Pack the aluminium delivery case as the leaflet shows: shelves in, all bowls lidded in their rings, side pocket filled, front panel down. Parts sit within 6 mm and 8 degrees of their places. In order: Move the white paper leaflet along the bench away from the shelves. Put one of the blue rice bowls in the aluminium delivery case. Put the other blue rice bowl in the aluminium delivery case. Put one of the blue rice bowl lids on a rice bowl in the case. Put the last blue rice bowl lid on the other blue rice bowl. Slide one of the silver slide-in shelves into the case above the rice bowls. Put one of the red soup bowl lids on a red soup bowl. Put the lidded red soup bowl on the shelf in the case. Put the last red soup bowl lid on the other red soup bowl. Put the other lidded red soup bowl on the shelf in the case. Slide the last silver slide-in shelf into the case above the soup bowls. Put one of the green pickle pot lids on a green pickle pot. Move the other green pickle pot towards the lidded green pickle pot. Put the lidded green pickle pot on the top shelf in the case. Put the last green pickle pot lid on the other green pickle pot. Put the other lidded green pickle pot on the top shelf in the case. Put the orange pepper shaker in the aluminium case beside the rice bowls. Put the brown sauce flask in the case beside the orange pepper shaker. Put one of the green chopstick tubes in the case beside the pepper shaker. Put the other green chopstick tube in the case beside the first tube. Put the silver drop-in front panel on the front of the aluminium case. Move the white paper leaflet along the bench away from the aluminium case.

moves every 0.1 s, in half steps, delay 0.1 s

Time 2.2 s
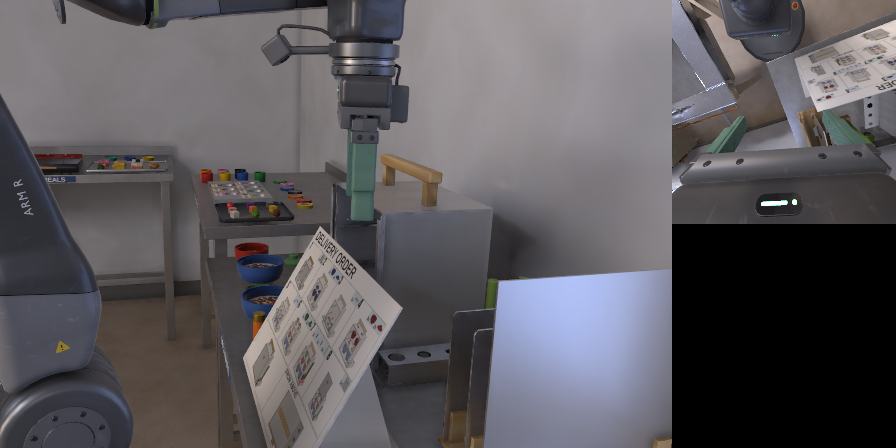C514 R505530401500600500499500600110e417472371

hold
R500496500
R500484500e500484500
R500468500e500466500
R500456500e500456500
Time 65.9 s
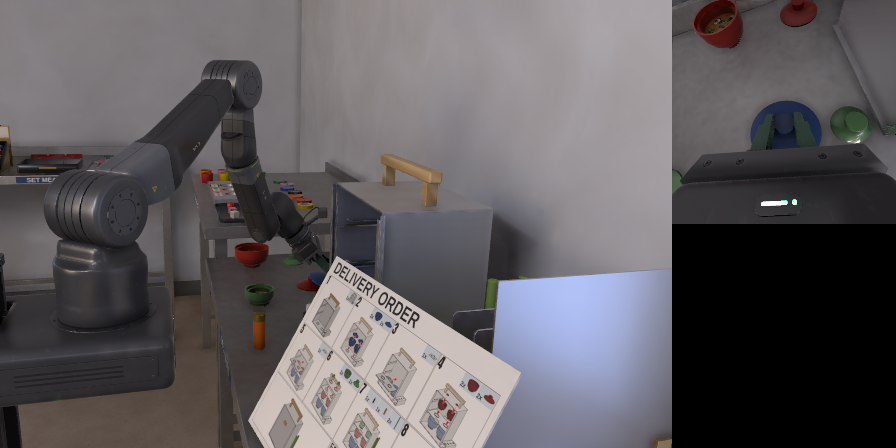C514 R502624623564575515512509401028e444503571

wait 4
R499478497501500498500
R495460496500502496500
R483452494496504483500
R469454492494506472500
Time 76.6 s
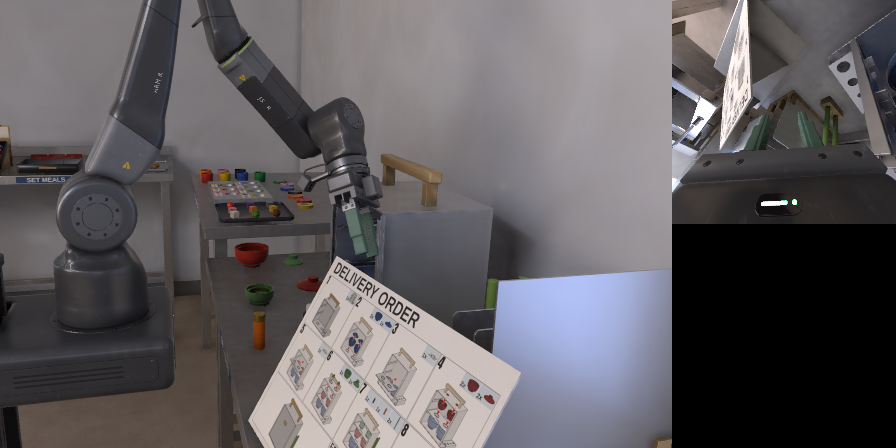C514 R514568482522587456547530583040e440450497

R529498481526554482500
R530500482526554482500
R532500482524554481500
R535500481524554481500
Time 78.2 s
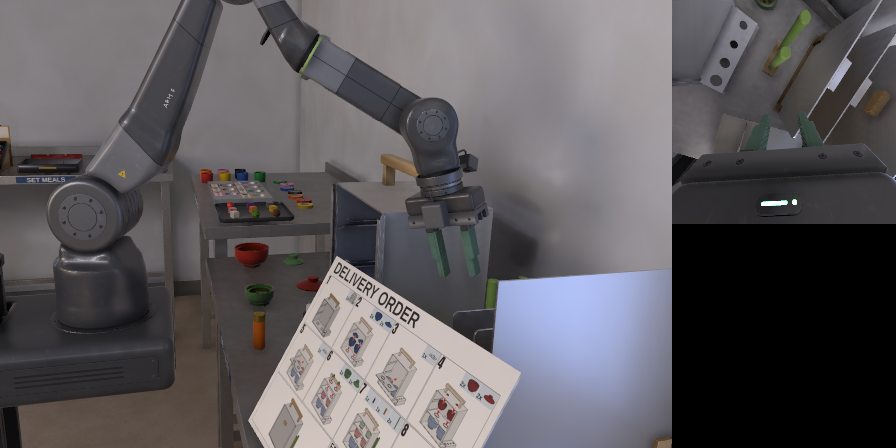C514 R549570465527596498573478436040e460459483

R545502478530552490500
R541502481529546492500
R534502483526540493500
R524500488517530494500
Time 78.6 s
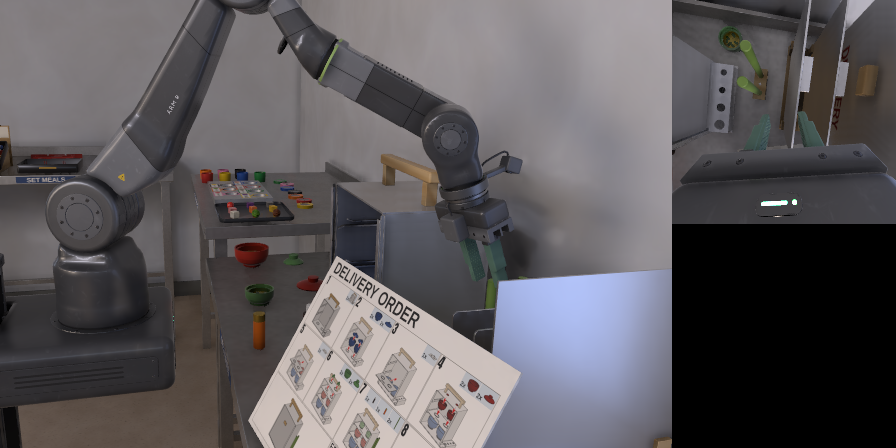C514 R560571460535593507541492409040e466463478

R514498492512520496500
R505498498505510498500
R500498500
hold
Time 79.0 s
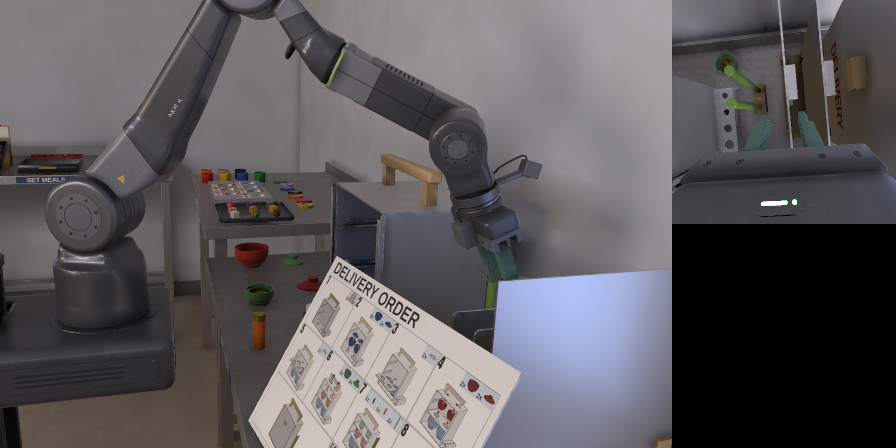C514 R564571458539591510525500403040e468464476

hold
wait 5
R497498503
hold
R497498503
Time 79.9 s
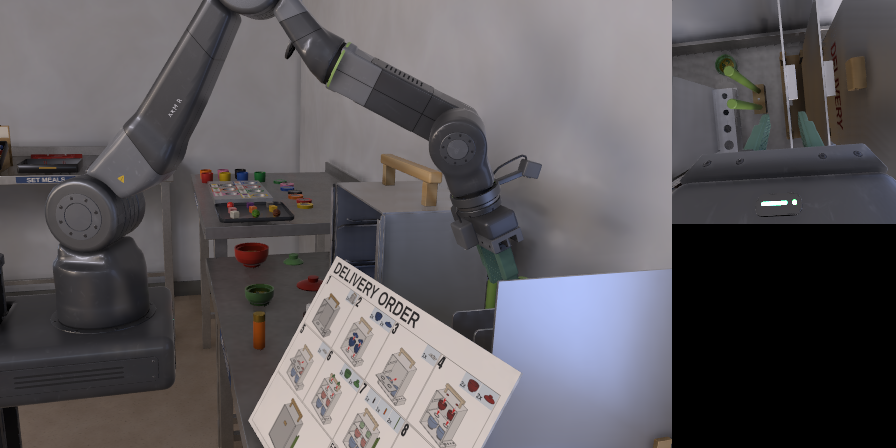C514 R564571458539591510525500403040e468464476

hold
hold
R504510500500500500486
R510526497
R514538497
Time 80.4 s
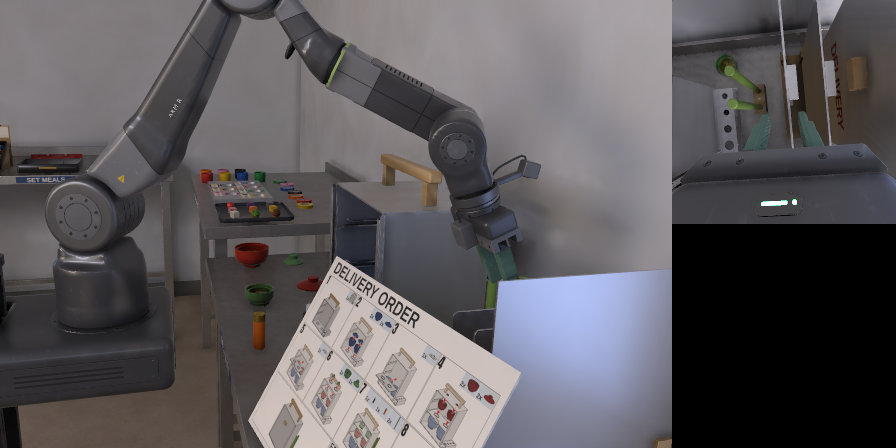C514 R564572458539591510525500403040e468465476

R516542497
R517542500501498498500
R517542500
R513536501500500500500
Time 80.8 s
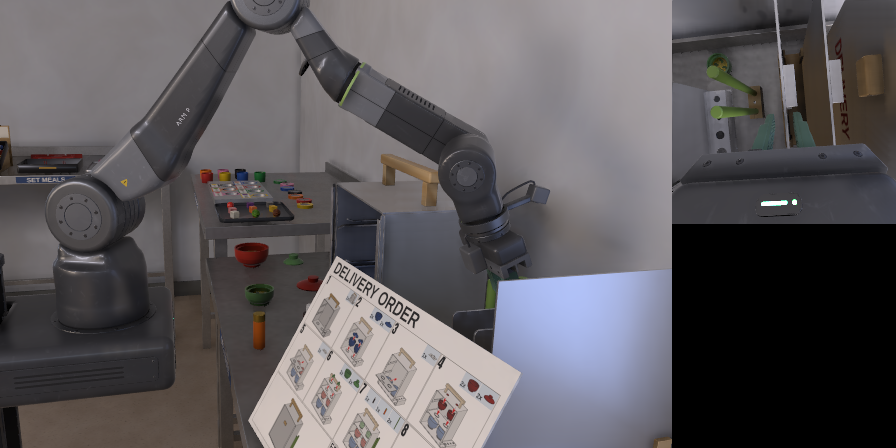C514 R568581458539591511526500403026e475470475

R509526504
R507518505
R505514504
R503508503
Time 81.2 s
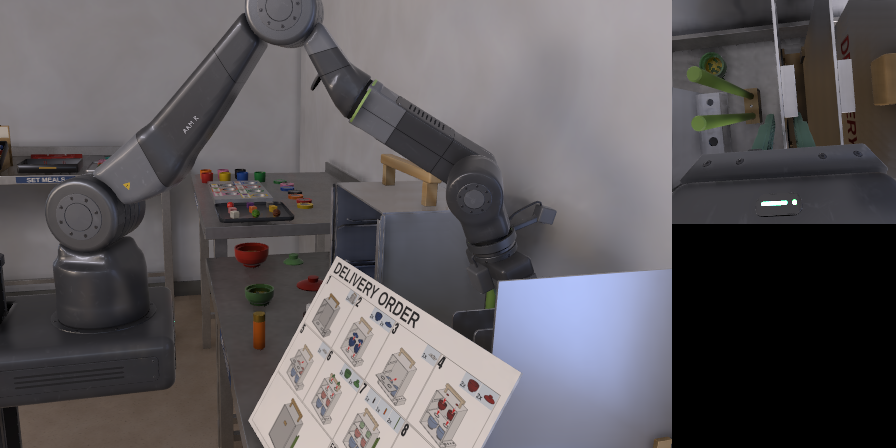C514 R571588458539591511526500403026e480475475

R499502502
hold
hold
R497496501500500500474
hold
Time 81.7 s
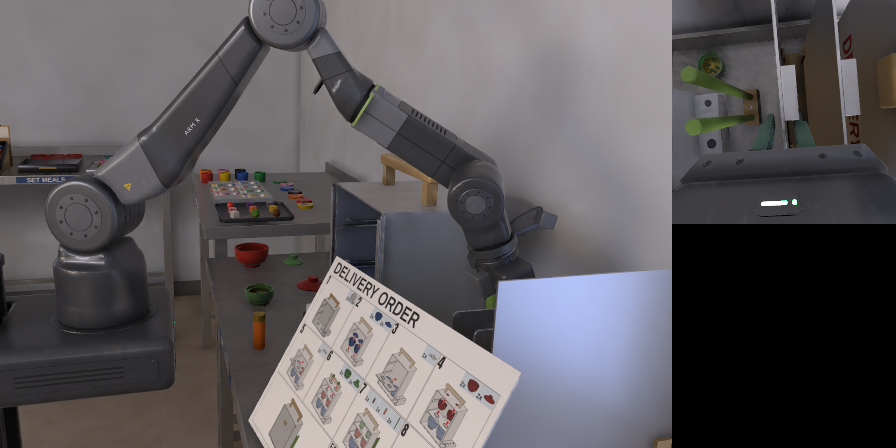C514 R571590458539591511526500403026e481476475

hold
hold
hold
hold
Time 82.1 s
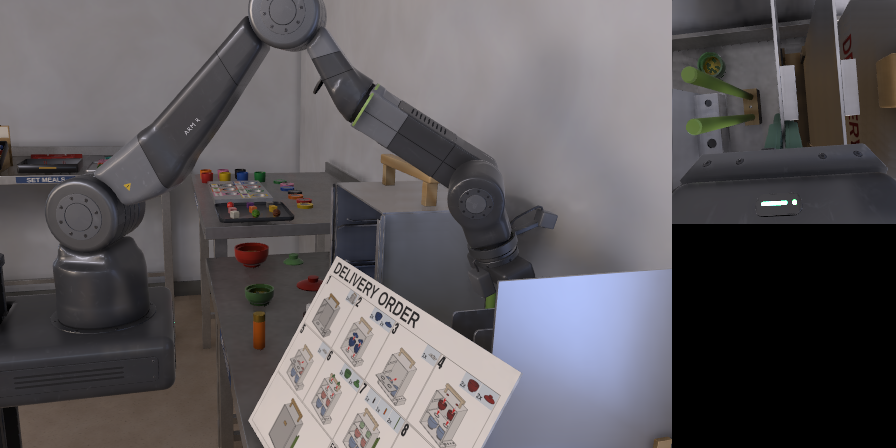C514 R571589458539591511526500403003e480476475

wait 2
R497480501
R497462501
R499448502
R497446501
R497442501
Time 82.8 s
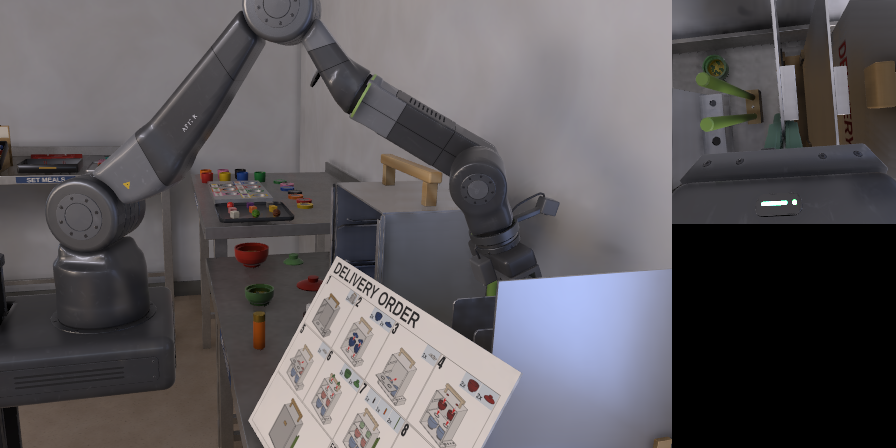C514 R571583458539592511526500403004e478473476

R497440501501498498500
R498432506500492496500
R500424506501488492500
R499414508500486489500
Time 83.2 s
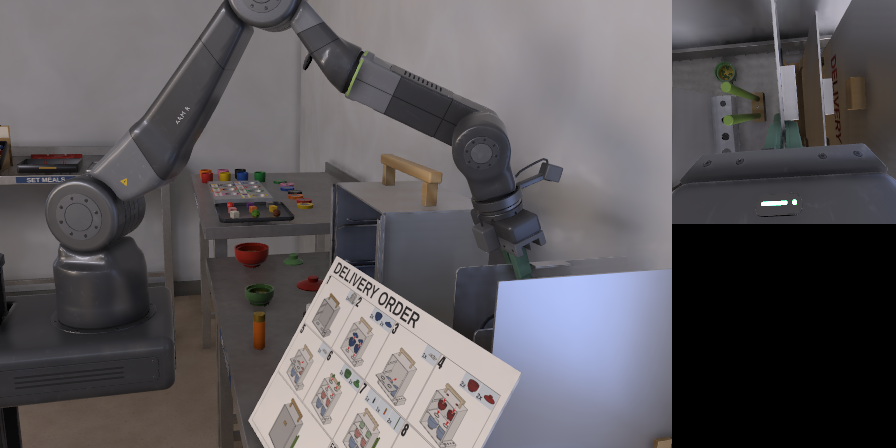C514 R571570459539591512528500404003e472468476

R496408509500482489500
R492400510500478489500
R487396506499476487500
R481392504497474484500
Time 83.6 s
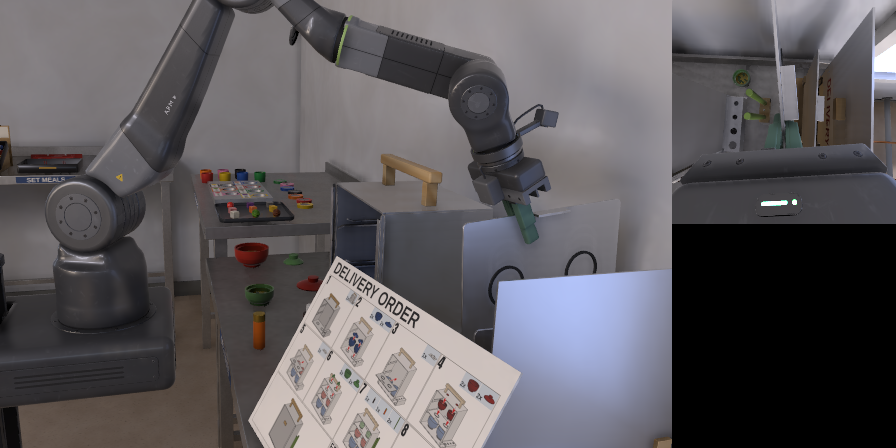C514 R571551460544588518541498409003e463461476

R474392501498472482500
R467394496497470480500
R459398489495468479500
R451404482495466479500
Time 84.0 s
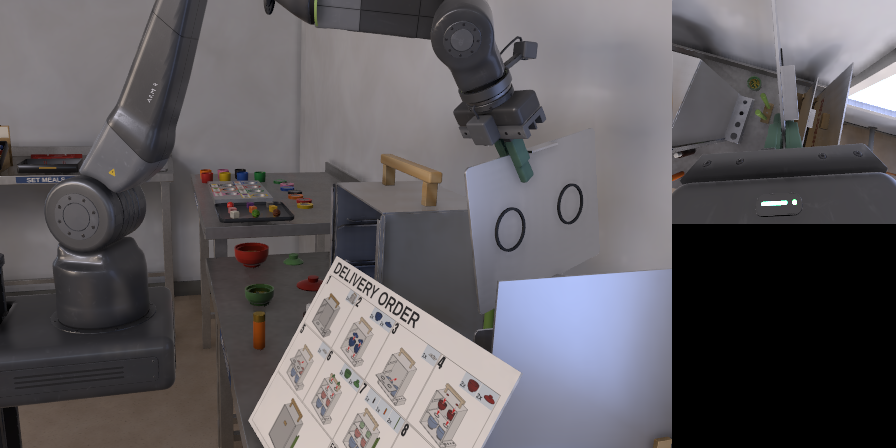C514 R566528460550582526559489420003e451455475

R447412476494464476500
R444428466492464476500
R445446460492466476500
R447466452492470476500
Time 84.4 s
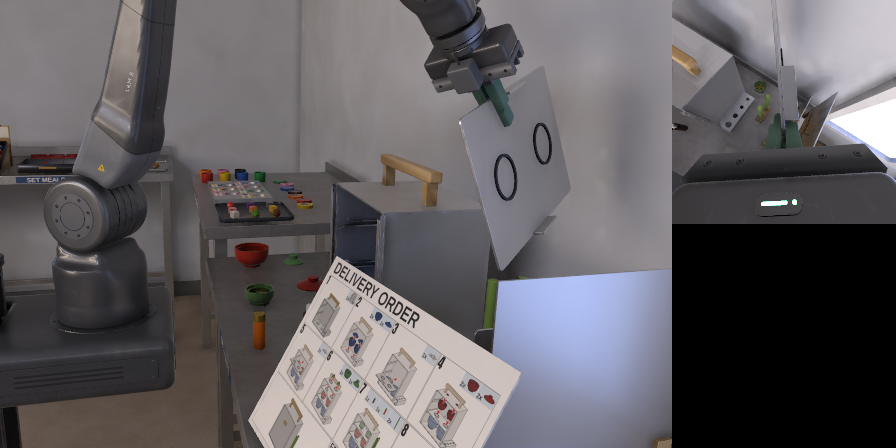C514 R555510455555575537575474439003e439450473

R449480449492472476500
R453492444492472476500
R455504438493474474500
R459516433495476474500
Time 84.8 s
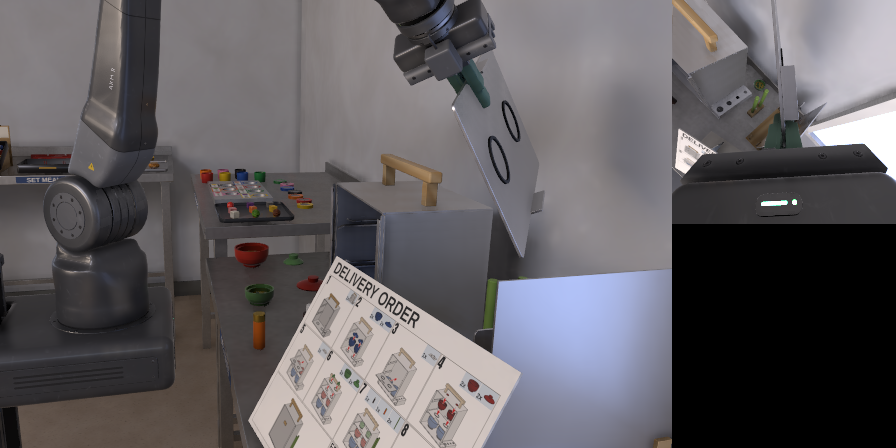C514 R545505443559567546581457459003e433448468

R462524430495478473500
R466530427496480471500
R467536423496480471500
R470542420497482469500
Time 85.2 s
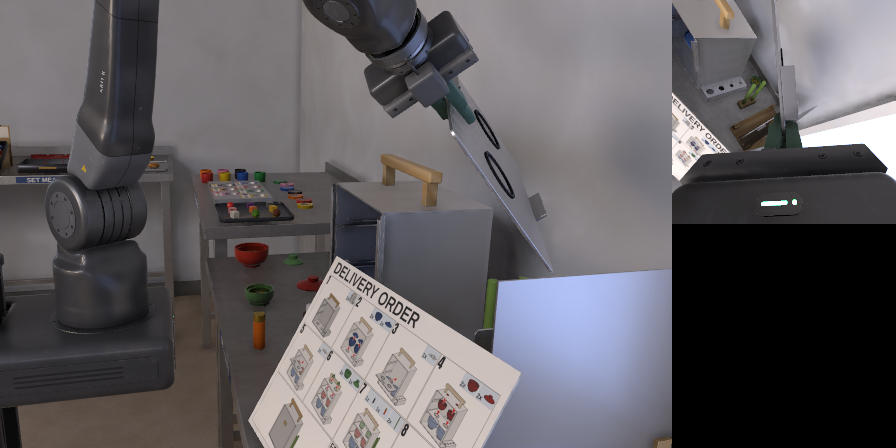C514 R537510428563556554575440475003e434450459

R470546420498484467500
R470548420497486463500
R473550419496486460500
R475554420496488460500
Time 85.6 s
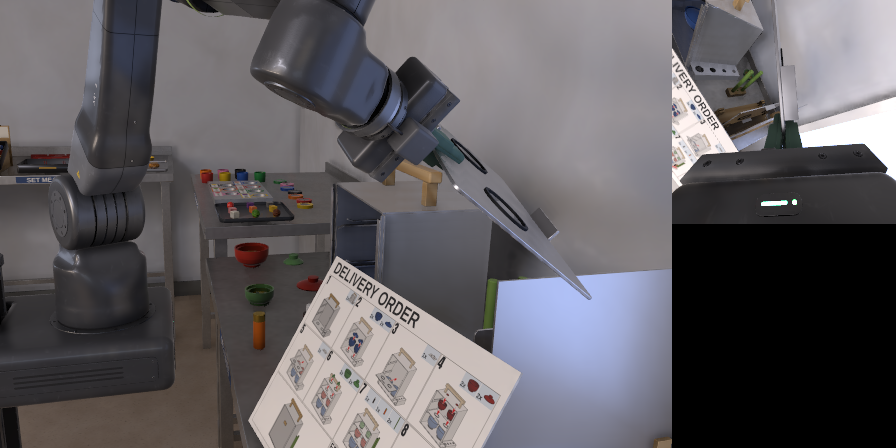C514 R530520410568541561560422485003e439457443

R476554422496490460500
R477558425495492457500
R478562428494492455500
R478562434494494455500
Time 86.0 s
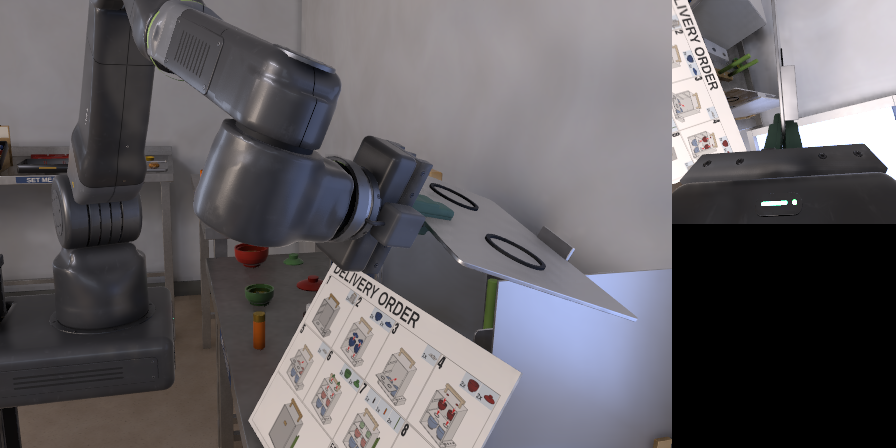C514 R525533392572521566534406493003e443470423

R481558444493496457500
R486546458493498467500
R491532473496498477500
R495514490
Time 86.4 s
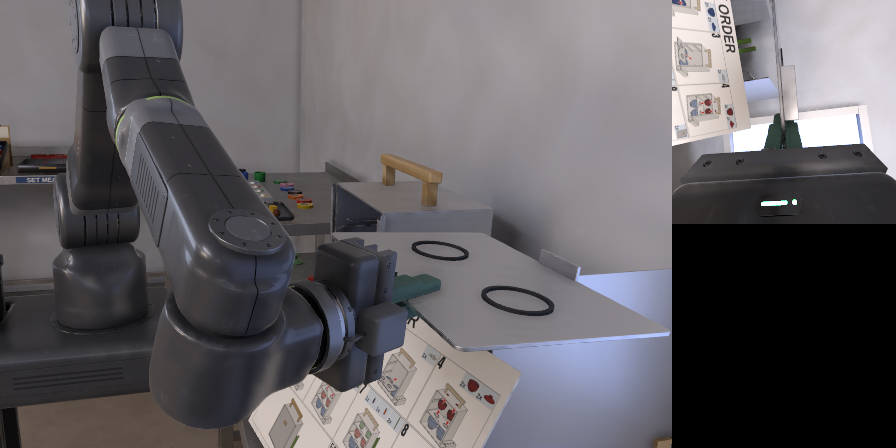C514 R521546379573503568505400499003e444486407

R498504499501500496500
hold
hold
hold
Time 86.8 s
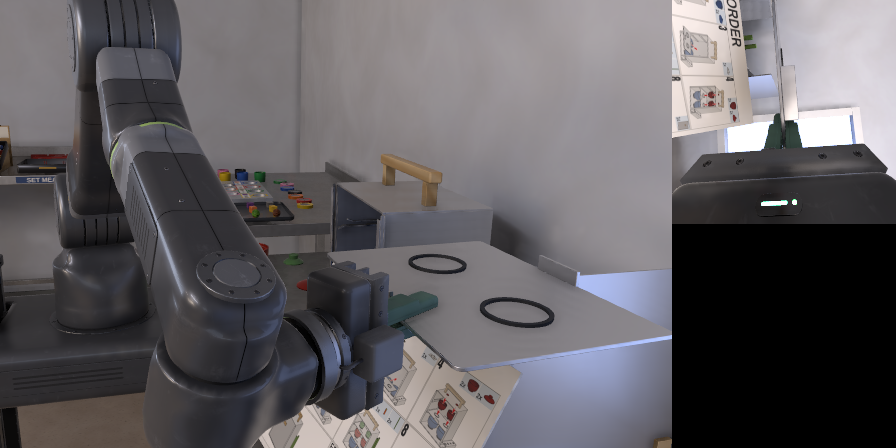C514 R521548377573500569500400499003e445490405

hold
hold
R501496503
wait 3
B500502500
B499506500
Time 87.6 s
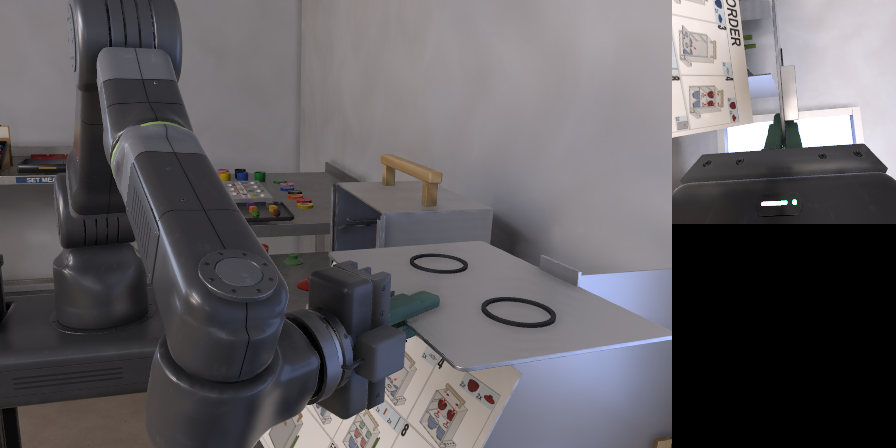C514 R521548377573500569500400499003e445490405

B499513500
B498521500
B498529500
B497535500
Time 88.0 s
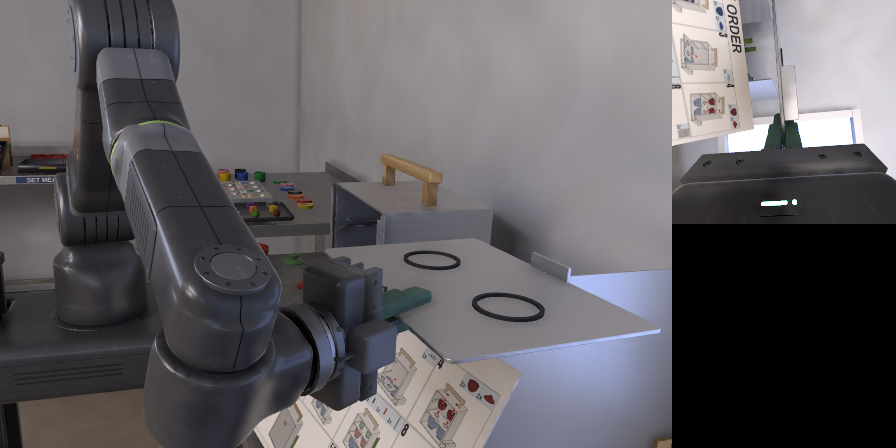C514 R519548382573500569500400499003e443489410

B496541500
B496546500
B495552500
R499498504501500498500 B495556499
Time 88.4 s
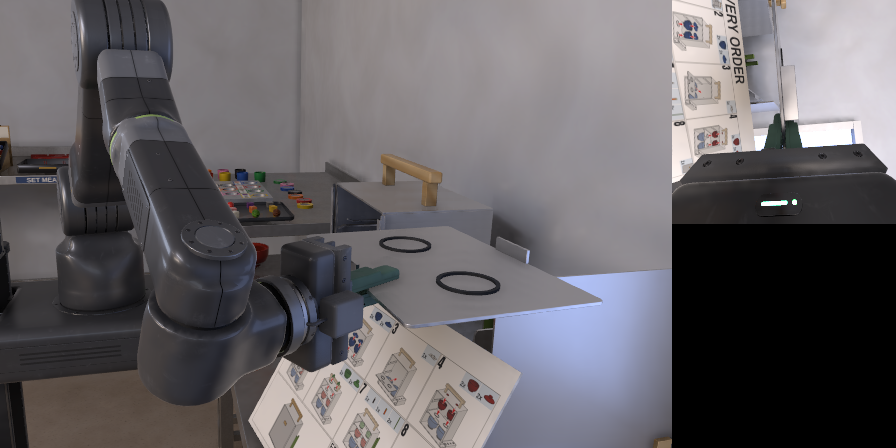C514 R513548399573500569500400499003e437489426

B495561499
B495564500
B494567500
B493569500
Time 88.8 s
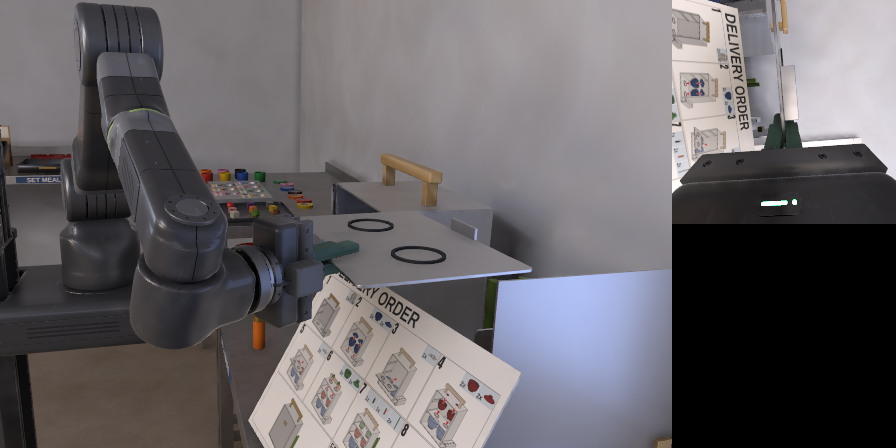C514 R504548423573500569500400500003e427489451

B493571500
B494572500
B494572500
B494571500
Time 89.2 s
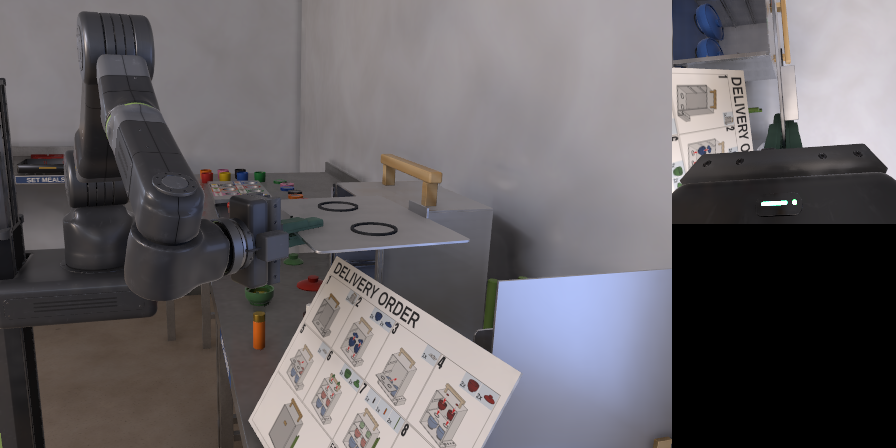C514 R492548452573500569500400500003e416490480

B494569499
B494567499
B494564500
B494561500
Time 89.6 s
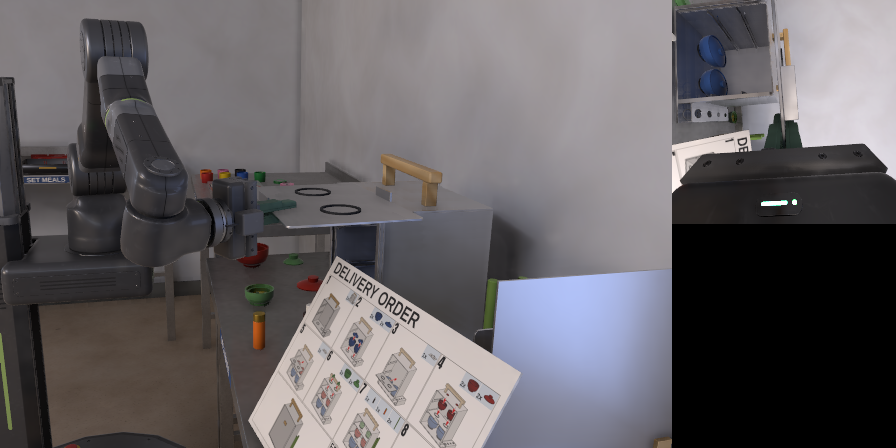C514 R482548481573500569500400500003e406490508

B495557500
B495552500
B496546500
R500498500 B496541500
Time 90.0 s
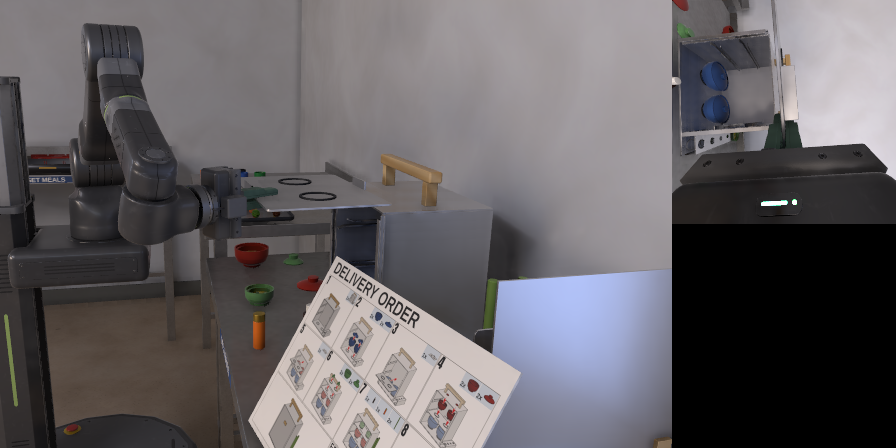C514 R473548504573500569500400500003e397490532

B497535500
B498528500
B498521500
B499515500
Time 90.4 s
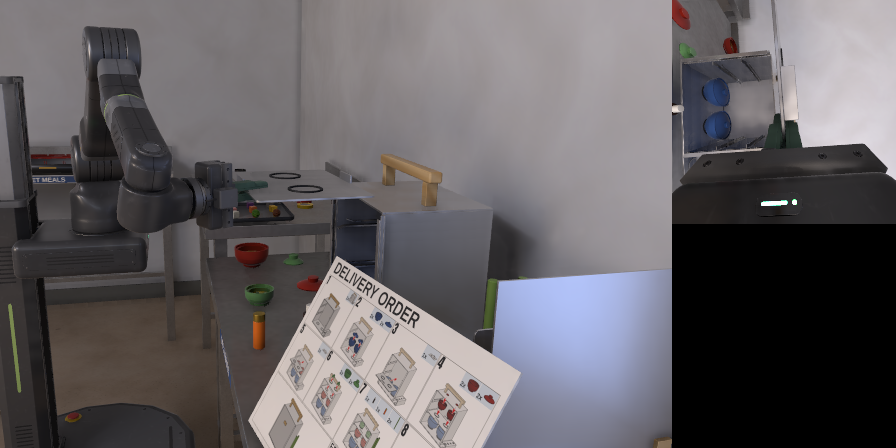C514 R467548519573500569500400500003e391490546

B499508500
hold
hold
hold
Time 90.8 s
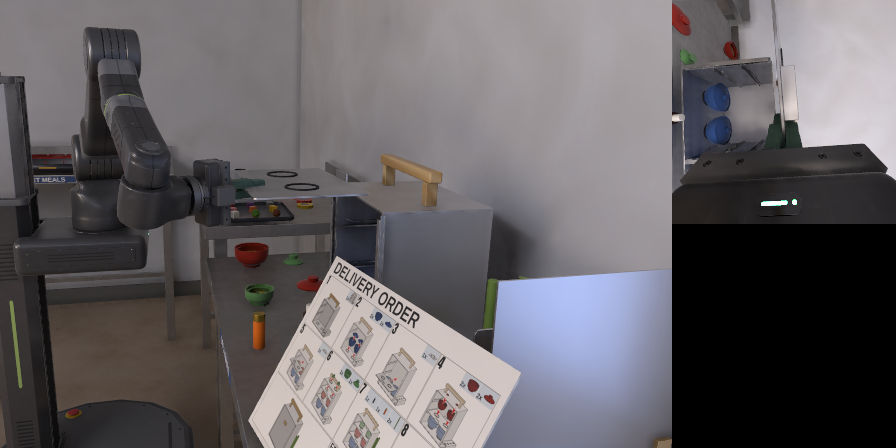C514 R466548523573500569500400500003e390490550

hold
hold
hold
R497500503
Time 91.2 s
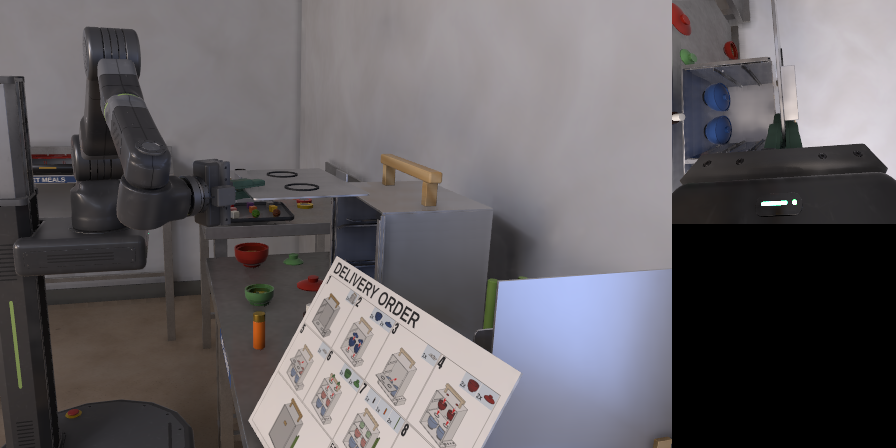C514 R466548523573500569500400500003e390490550

R493512508503500499500
R488530510506498500500
R483554511508498501500
R482572508508500501500
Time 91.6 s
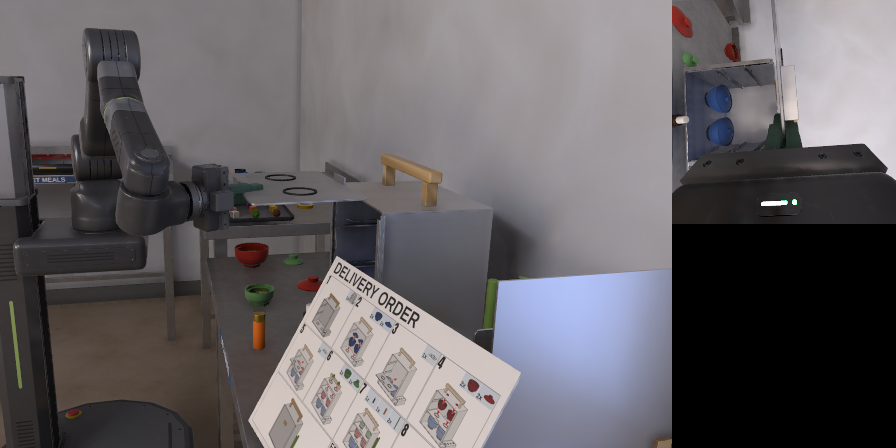C514 R464551524572499569500400498003e390491549

R485584505
R491590501504502501500
R494594498
R497594497500502500500
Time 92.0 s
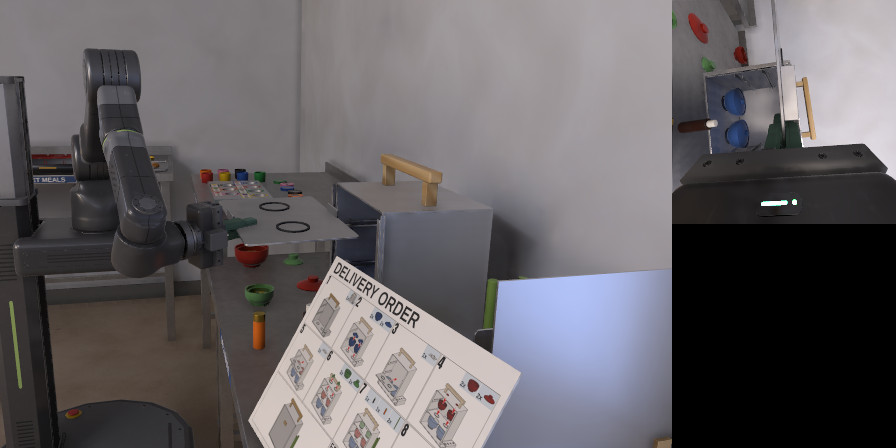C514 R462569525573497569502400494003e392501543

R501594498499502497500
R506594502499500497500
R511588504496500499500
R514578503494500498500
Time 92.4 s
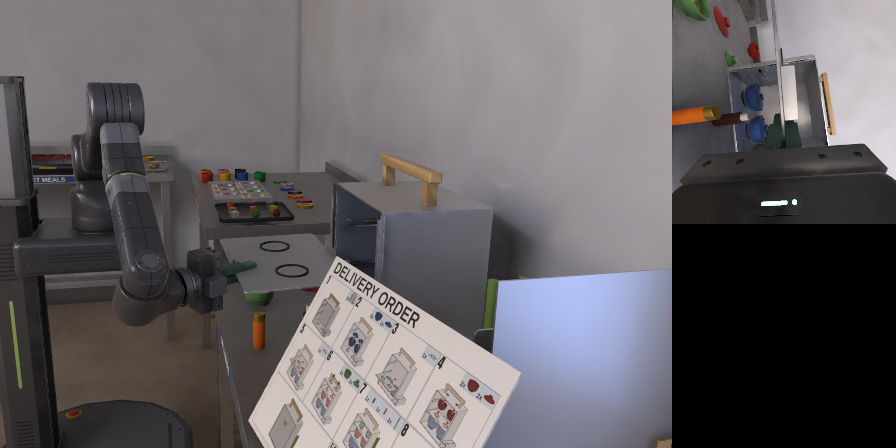C514 R462591524573497568501400495003e395517537

R514558503495498496500
R512538502497498497500
R506516502
R502502501
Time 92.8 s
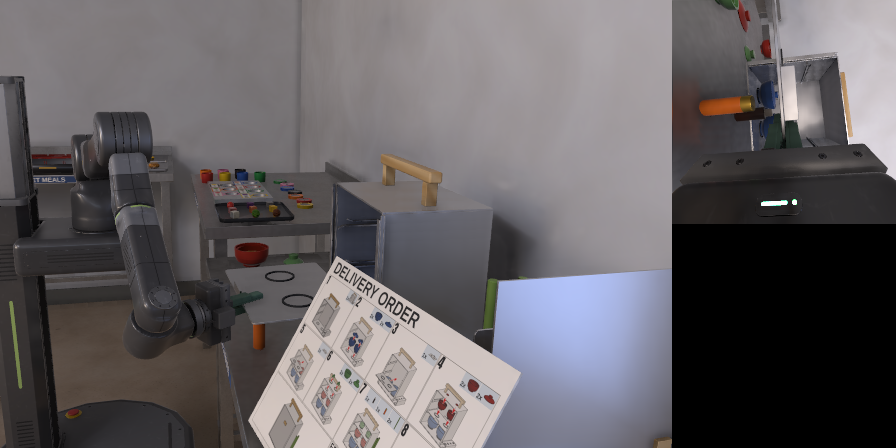C514 R465605524572499569500400499003e398529535

hold
hold
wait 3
R501496503
R505496504
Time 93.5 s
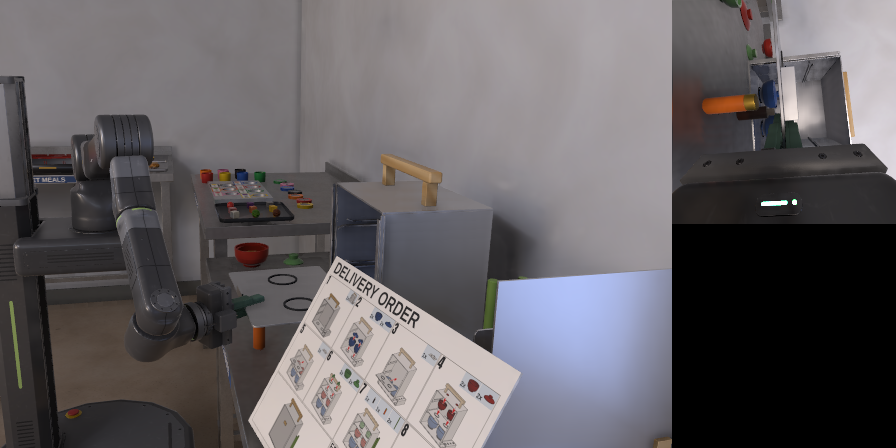C514 R465605524572499569500400499003e398530535

R509496505499500497500
R509498505
R509498505
R509498504
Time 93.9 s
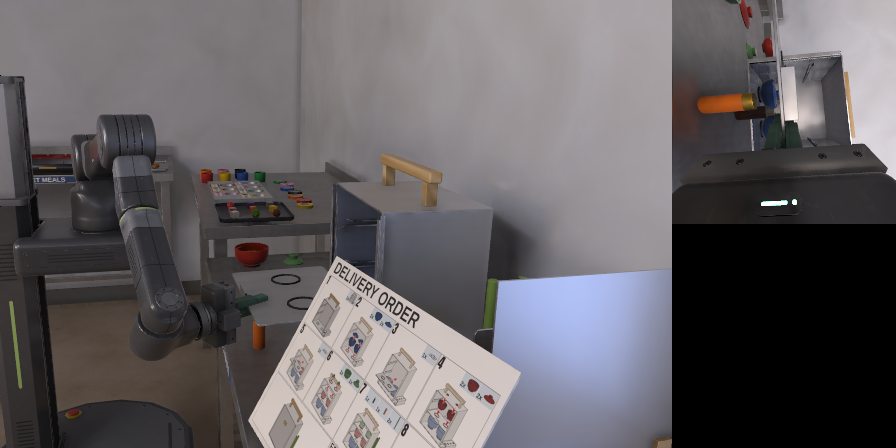C514 R467605525572500569500400500003e399530536

R509496504
R509496505
R509498505
R509498505
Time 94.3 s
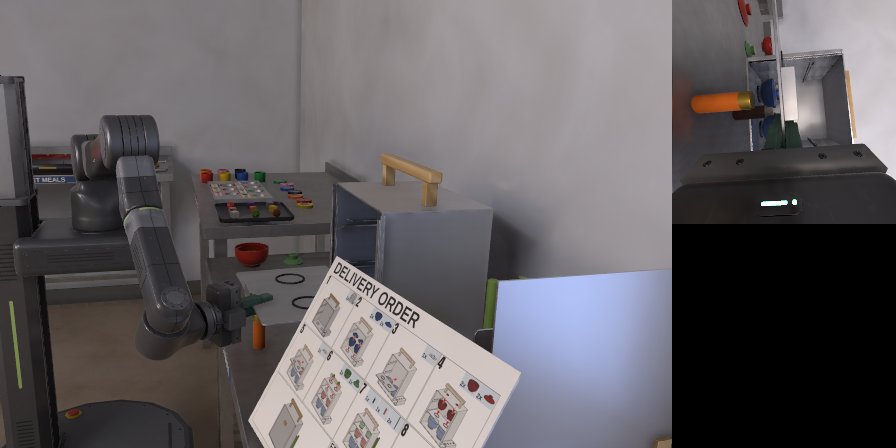C514 R470605525572500569500400500003e400530537

R509498504
R509496504
R509496504
R509496504
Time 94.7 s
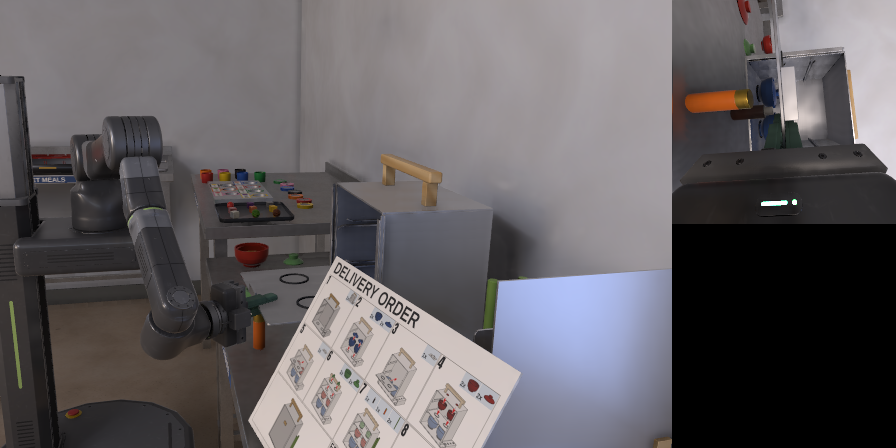C514 R472605526572500569500400500003e402530537

R508498501
R506498496
R505498493
R507498492500504500500
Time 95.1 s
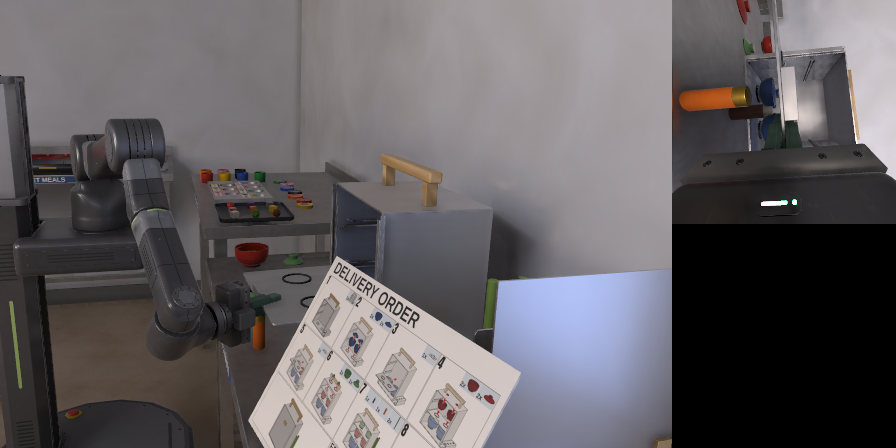C514 R473605526571500570500400500003e403531538

R510496495
R509496499501510498500
R509496504
R509496504500510500500
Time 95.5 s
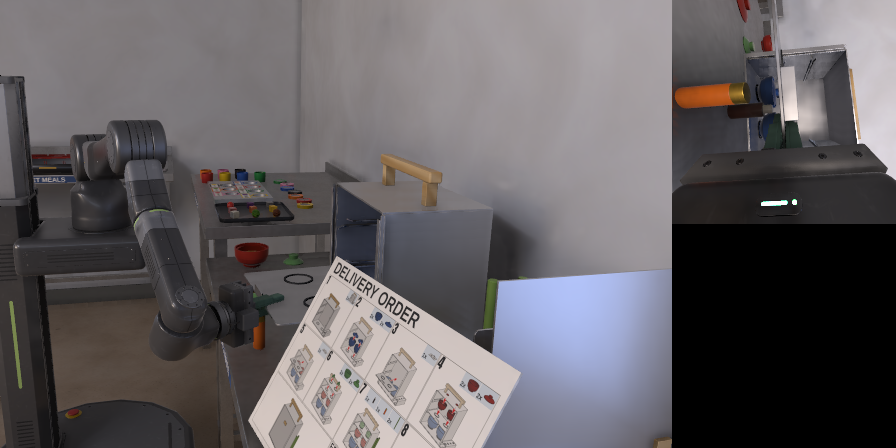C514 R475605526572500570500400500004e403532538

R509496505500510500500
R509498505
R509498505503508499500
R509498505
